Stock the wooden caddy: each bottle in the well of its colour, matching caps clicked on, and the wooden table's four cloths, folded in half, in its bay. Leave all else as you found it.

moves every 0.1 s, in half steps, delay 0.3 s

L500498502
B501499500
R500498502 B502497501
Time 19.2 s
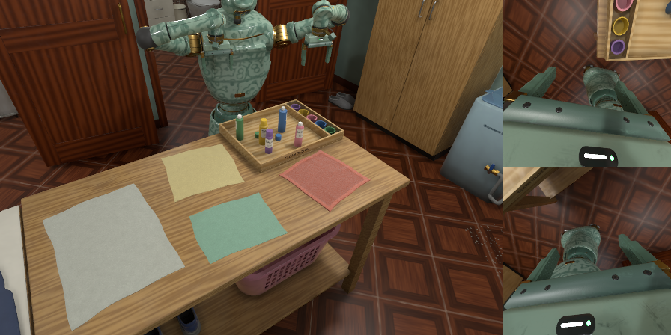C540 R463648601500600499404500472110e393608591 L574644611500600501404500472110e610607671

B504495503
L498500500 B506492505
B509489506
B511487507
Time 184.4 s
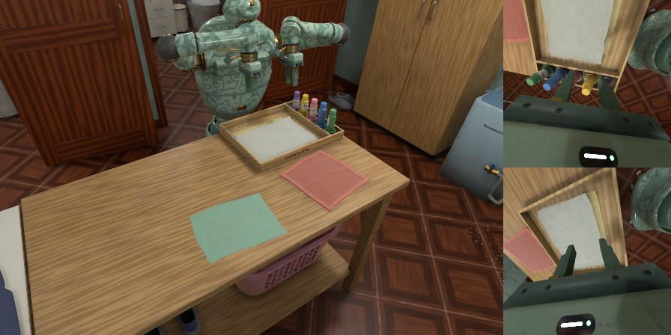C540 R502649549507598484458517589044e426601541 L544650571507598484458518589045e598612617

B496547464
B496549463
B496551461
R500498500 B496553459
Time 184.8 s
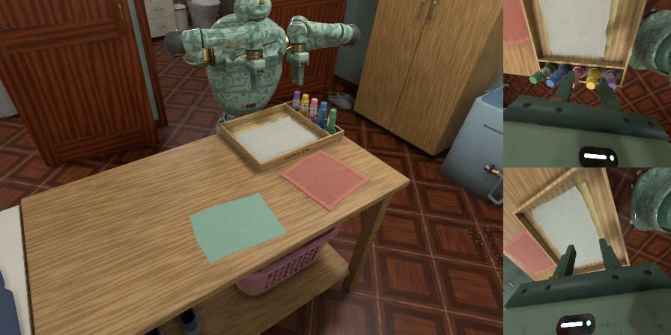C540 R507649555506598484467517593044e430601554 L550650573506598484467517593045e609612614

B496555457
B496557456
B496559455
B496562453
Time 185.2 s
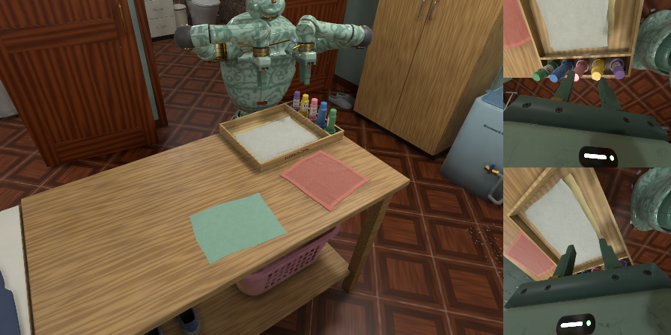C540 R513649562504598483478517596044e437601570 L559650575504598483478517596045e621612609

B496563452
B496564452
B496565450
B496566449
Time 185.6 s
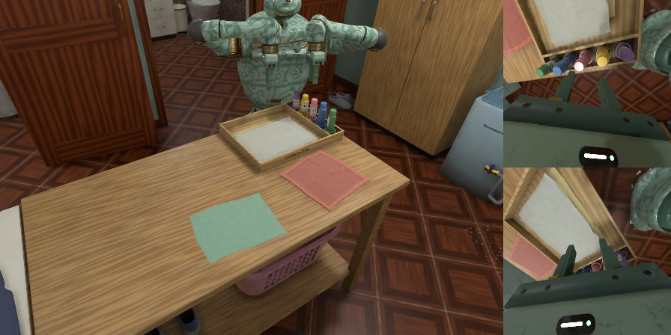C540 R521649570502598483491517598044e447601587 L568650576502598483491517598045e635612601

B496567448
B496568448
B496569448
B496569448
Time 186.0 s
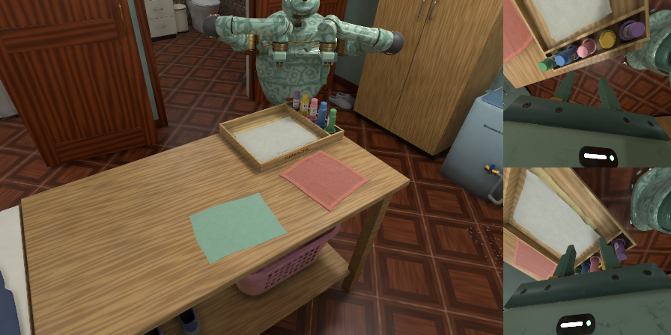C540 R531649576499598483506517598044e460601604 L579650575499598483506517598045e648612590

B496569447
B496569447
B496569447
B496569448
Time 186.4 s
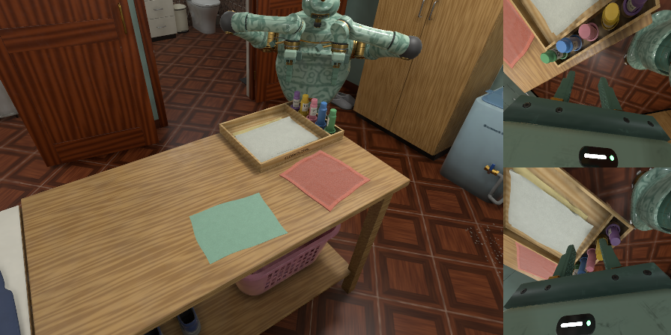C540 R543649581496598483522517596044e477601620 L590650572496598483521518596045e661612577

B496567449
B495567448
B495566449
B496566450
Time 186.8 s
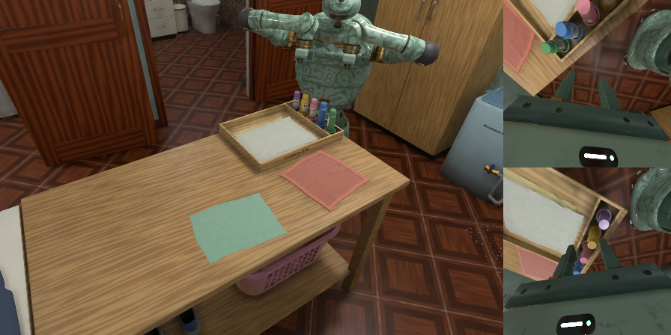C540 R556649584494598484536517592044e497601633 L600650568494598484536517592045e671612561

B496565451
B496563452
B496562453
B496560454
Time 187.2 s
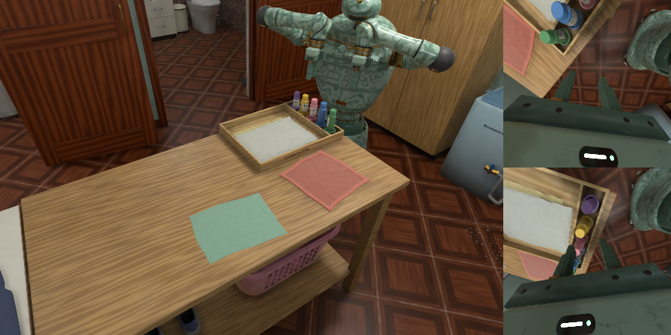C540 R568649585491598485550517585044e517601643 L610650563491598485550518585045e678612545

B496558456
B496557456
B497554458
B497552460
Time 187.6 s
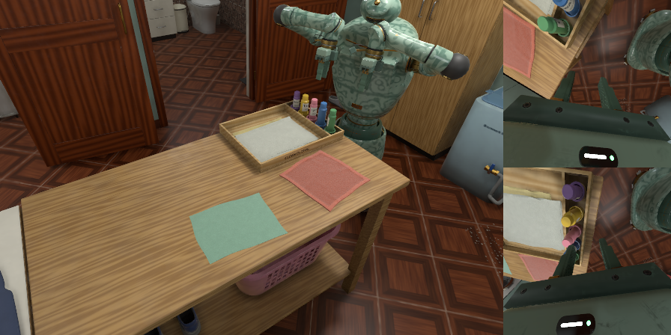C540 R579649585489598486561517577044e537601649 L618650557489598486561517577045e683612530

B496550462
B496548464
B496545466
B497542467
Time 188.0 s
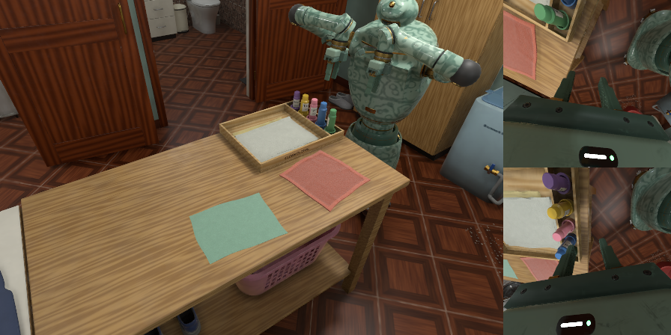C540 R589649583488598488570517569044e555601651 L623650550488598488570517569045e685612515

B497539469
B497537472
B497534475
B497531476
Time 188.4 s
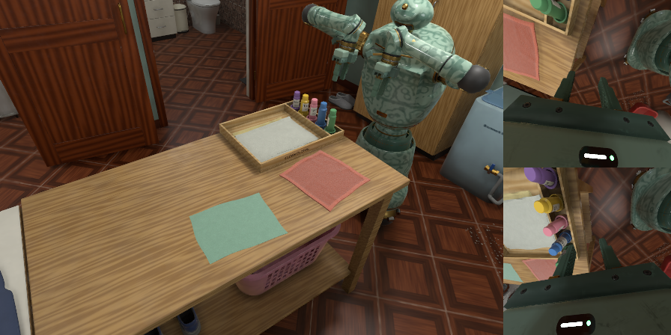C540 R597649580486598489577517561044e571601652 L628650545486598489577518561045e686612503

B498527479
B498525481
B498521484
B498518486
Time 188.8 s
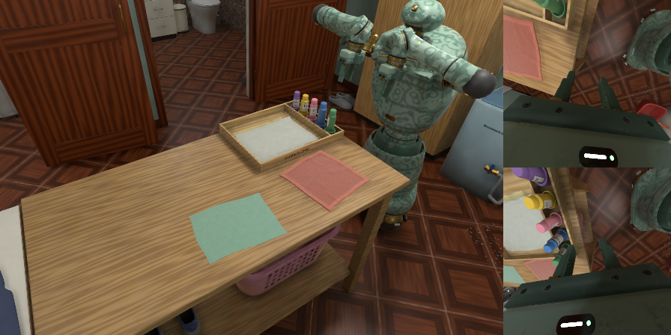C540 R602649578486598490581517555044e583601651 L631650540486598490581517555045e685612494

B499515489
B499511491
B499508494
B499504497
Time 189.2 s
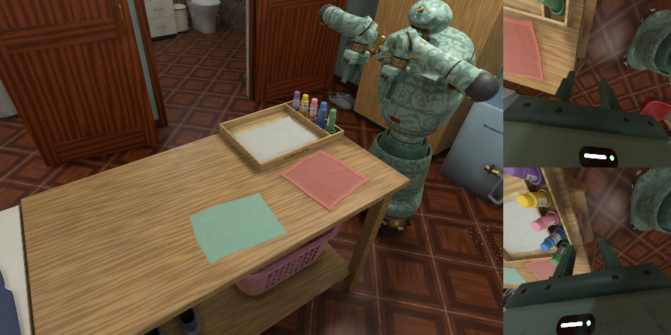C540 R606649576485598491584517552044e590601651 L632650537485598491584518552045e685612488

hold
hold
hold
B500502499
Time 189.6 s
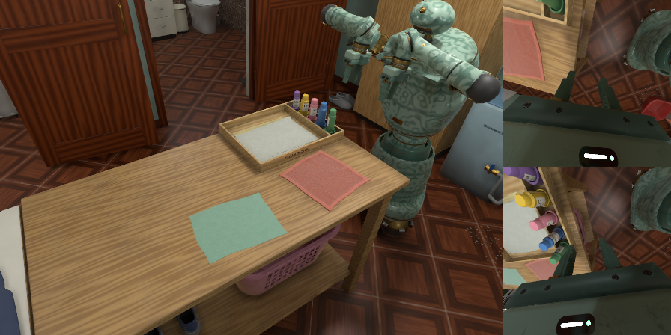C540 R607649576485598491585517550044e593601650 L633650536485598491585517550045e684612485

B500505497
B501509493
B501513490
B501517488
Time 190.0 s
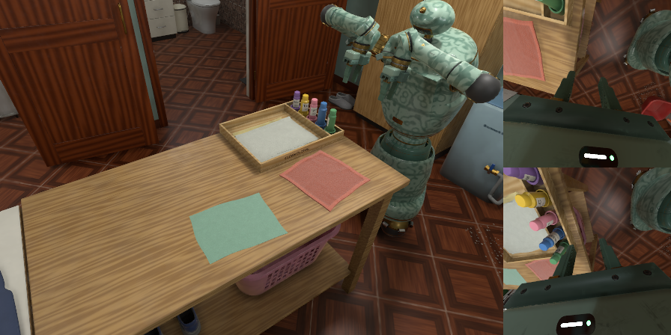C540 R607649576485598491585517550044e593601650 L633650536485598491585517550045e684612485

B502520486
B502524482
B503528479
B503532477
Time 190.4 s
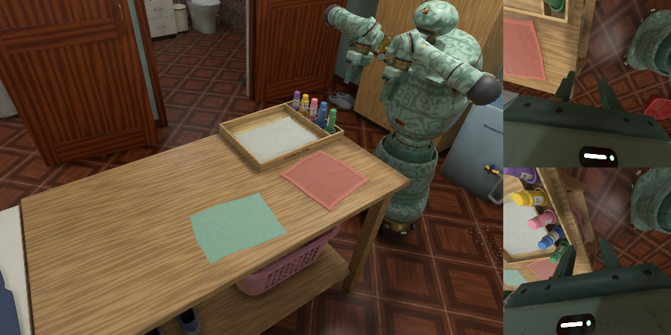C540 R608649574485598492586517548044e596601649 L633650533485598492586517548045e683612482

B503536475
B504540471
B505543469
B505546467
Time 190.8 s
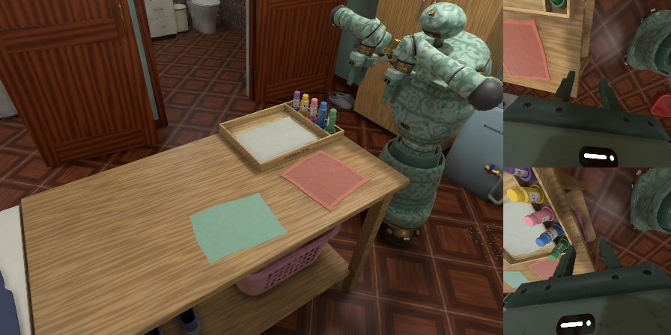C540 R611649570484598492589517542044e603601645 L633650528484598492589517542045e680612474

B505549465
B505552462
B506555460
B506557459
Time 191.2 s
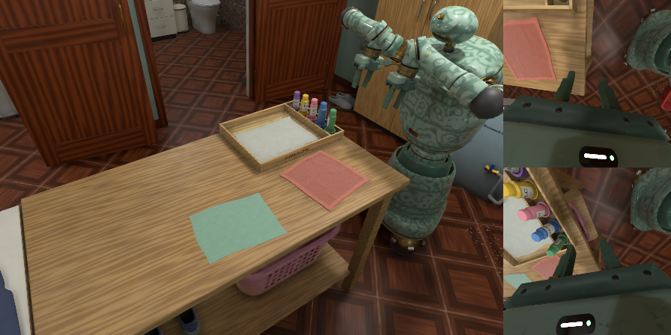C540 R615649563484598494593517533044e614601639 L632650519484598494593517533045e674612461

B507560457
B507562454
B507564453
B508567451
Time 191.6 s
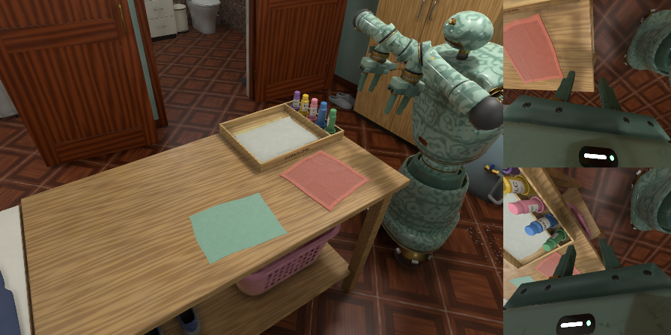C540 R618649554483598496596517522044e626601630 L631650508483598496596517522045e666612446

B508569450
B508570449
B508571449
B509572448
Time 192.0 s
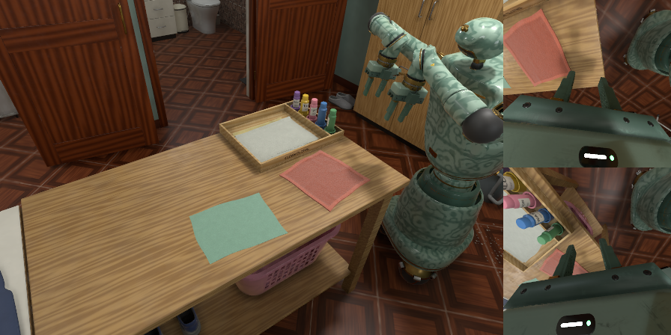C540 R621649543483598498598517508044e639601617 L627650496483598498598518508045e653612430

B509573447
B509575446
B509576445
B509575445
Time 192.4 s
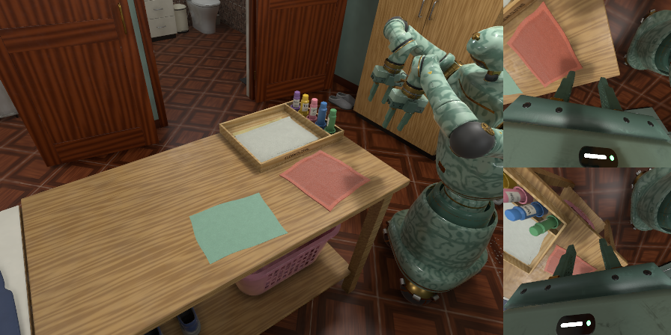C540 R622649530483598501598517493044e652601601 L621650483483598501598518493045e636612414

B509575445
B509575446
B510576445
B510576445
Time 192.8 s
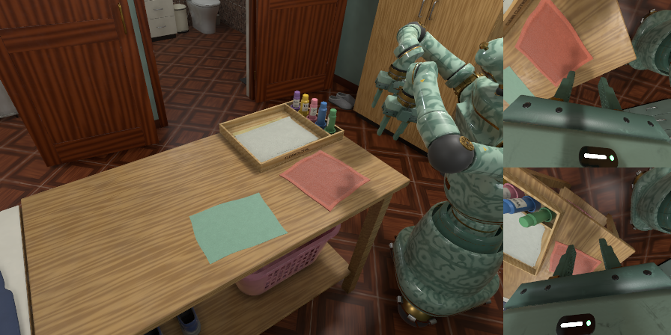C540 R622649517483598504596517477044e662601582 L613650470483598504596518477045e616612400

B509574446
B508572448
B508571449
B508571449
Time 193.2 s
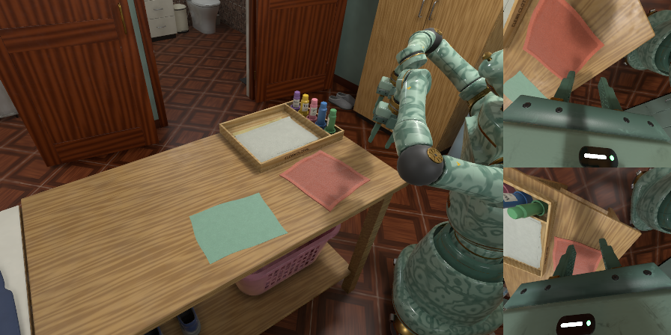C540 R618649504484598507591517462044e669601562 L602650460484598507591517462045e594612389

B508570449
B508567451
B508565452
B508564454
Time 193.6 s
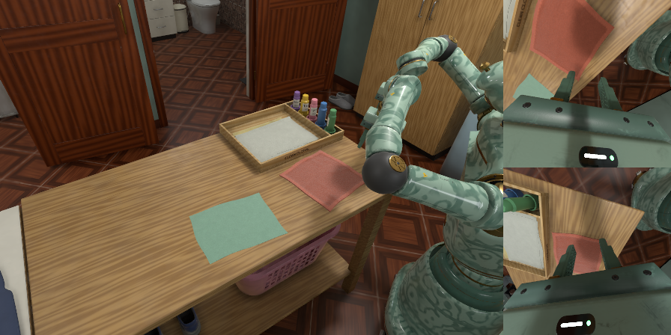C540 R614649492485598509584517448044e673601541 L591650451485598509584517448045e572612383

B507561456
B506558458
B506555460
B506553461
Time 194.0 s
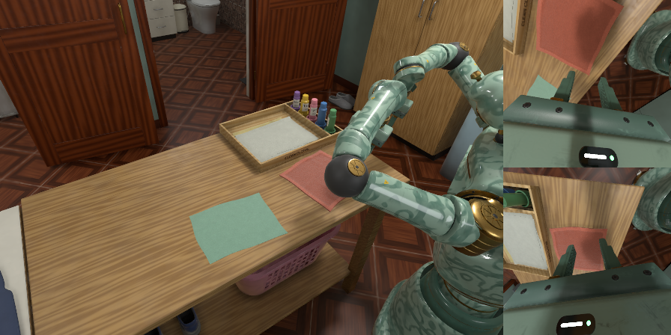C540 R608649483487598511575517437044e674601523 L579650445487598511575517437045e551612380

B505551464
B505548466
B504544468
B504540471
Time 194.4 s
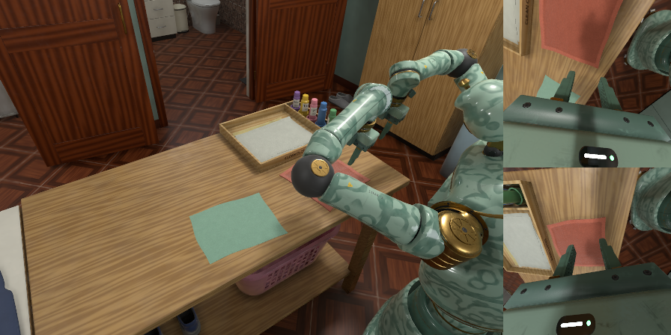C540 R602649475488598513567517428044e672601507 L569650441488598513567517428045e533612380

B504537473
B503533476
B502530478
B502526481
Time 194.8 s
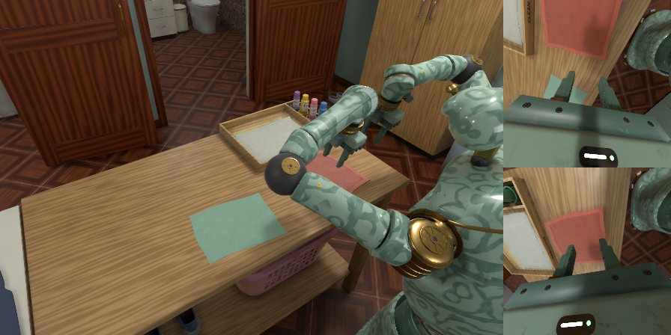C540 R597649470489598514560517422044e669601494 L561650439489598514560517422045e518612381

B502523484
B502519487
B501514489
B501511492
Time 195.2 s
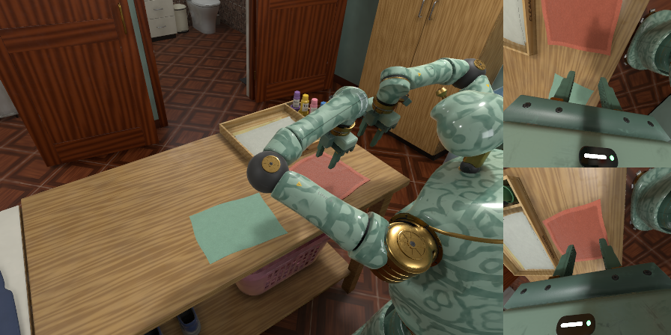C540 R593649466490598514555517419044e667601486 L555650438490598515555518419045e509612383

B501507495
hold
hold
hold
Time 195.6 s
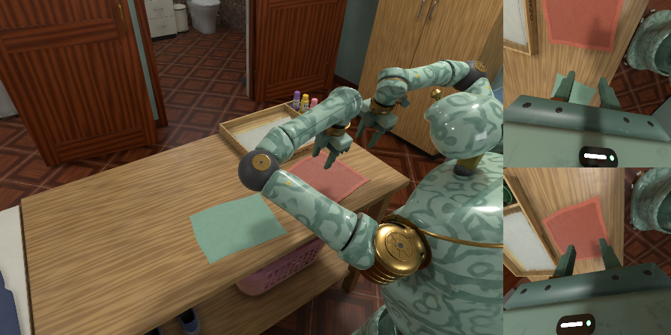C540 R591649465491598515553517417044e665601481 L553650438491598515553518417045e504612385

hold
hold
hold
hold
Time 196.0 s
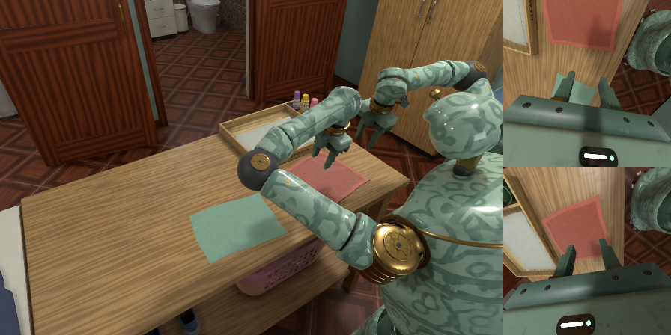C540 R591649465491598515553517417044e665601481 L552650438491598515553517417045e503612385

B501500500
B503500500
B507499500
B511498500
B514498500
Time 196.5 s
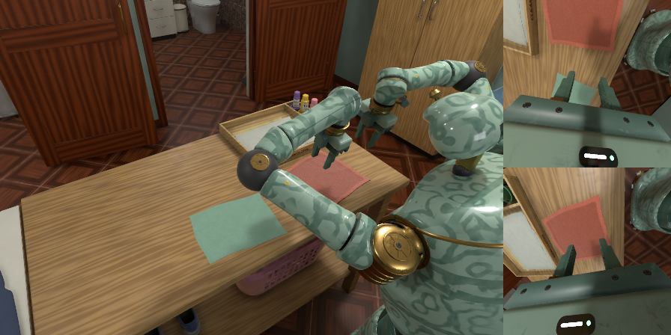C540 R591649465491598515553517417044e665601481 L552650438491598515553518417045e503612385

B516498500
B518497500
B519497500
B520497499
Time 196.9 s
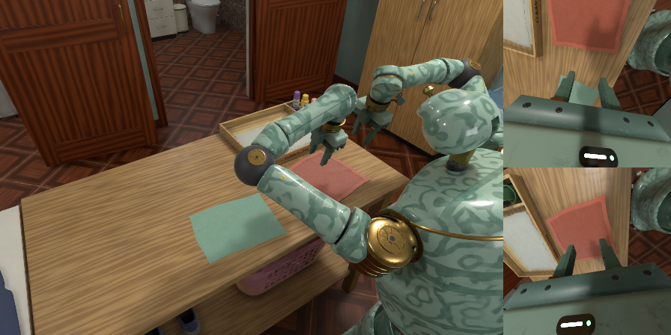C540 R589649470491598515553517417044e663601485 L550650443491598515553517417045e501612389

B520497499
B520497500
B518498500
B516498500
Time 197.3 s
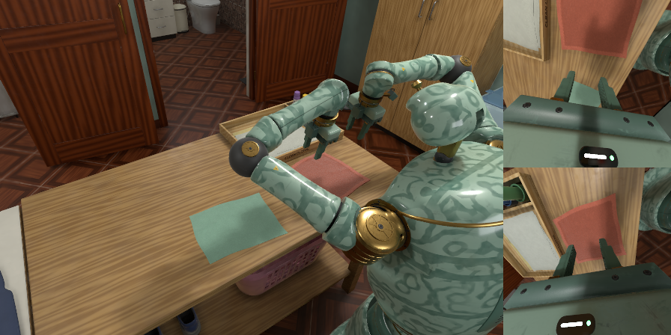C540 R586649477491598515553517417044e660601492 L547650450491598515553517417045e498612396

B513498500
B509498500
B506499500
hold
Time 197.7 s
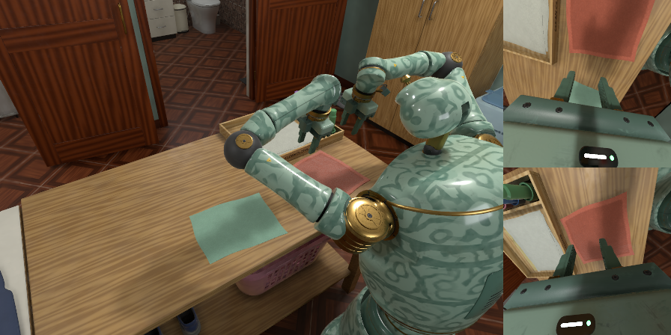C540 R583649484491599515553517417044e657601500 L544650457491598515553517417045e495612404

hold
hold
hold
hold
